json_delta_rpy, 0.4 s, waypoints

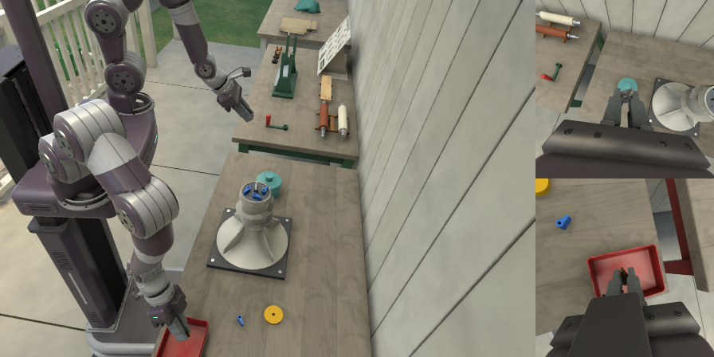R 277 -369 70, 38 -33 -86, -21 -94 26, 13. L 421 241 362, 61 9 -79, -3 -99 -14, 17. Base. Camera 424 -764 988, 6 74 -67, 100 -1 8

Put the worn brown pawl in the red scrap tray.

{"right": {"position": {"x": 0.0, "y": 0.0, "z": -16.0}, "grip": 0.00}, "left": {"position": {"x": -0.2, "y": -0.1, "z": 0.2}, "rotation": {"roll": -0.1, "pitch": 0.0, "yaw": 0.0}, "grip": 0.00}, "base": {"forward": 0.4, "left": 0.3, "turn_left": 0.0}}
